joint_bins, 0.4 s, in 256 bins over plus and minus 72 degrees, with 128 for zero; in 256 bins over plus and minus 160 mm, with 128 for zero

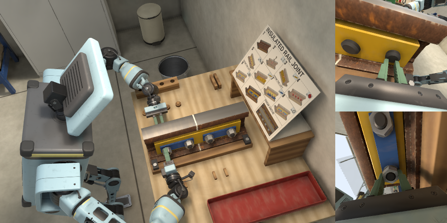R joints 93 50 -100 99 9 43 -42, 456 -73 102, -2 100 0, 7 0 -100, 35. L joints 93 53 -88 110 -50 33 -68, 457 75 97, 2 -90 -43, -100 -3 1, 16. Torso joints 407. Base. Camera 458 -764 1316, 4 61 -79, 97 -21 -12

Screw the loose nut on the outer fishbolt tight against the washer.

123 128 136 128 120 127 104 117 128 128 128 128 128 128 128 38 128 128 128 128
